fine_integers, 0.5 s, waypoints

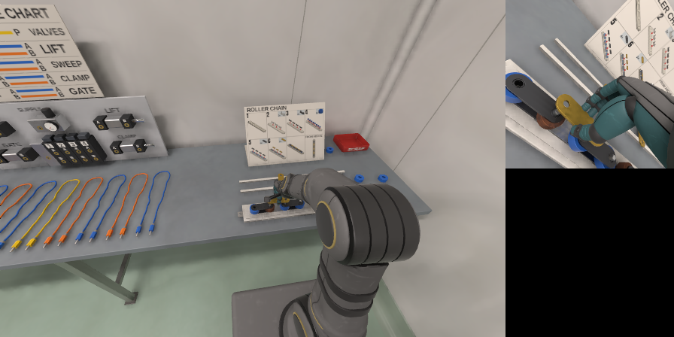R 465 -14 76, 0 0 -100, 100 -5 0, 24, tips 14 17 105, 17 54 106, 3 53 106. Base. Head -8 43. Camera 21 147 669, 72 -10 -68, -14 -99 0
46455,-1425,7599,-22683,-21663,-19,2372,1364,1737,10487,1712,5391,10561,343,5347,10585,0,0,0,-1380,7517

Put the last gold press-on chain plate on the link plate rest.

51980,-1572,8395,-27650,-14891,-13,872,1357,3471,10079,1733,4594,10350,343,4647,10285,-2,1,0,-1387,7512
